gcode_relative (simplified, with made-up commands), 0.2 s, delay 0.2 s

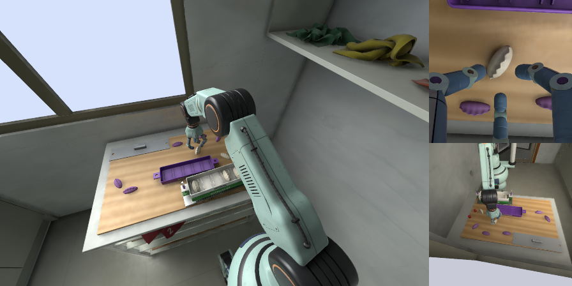R 606 105 894, -2 -2 -100, 50 87 -3, 42, tips 0 -29 146, 25 15 146, -25 14 147. Base. Camera 44 185 1552, 62 -21 -76, -32 -95 0

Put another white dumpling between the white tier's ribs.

G91 G1 X0.4 Y-0.2 Z-6.9 A0.0 B0.0 C0.0 S41.8
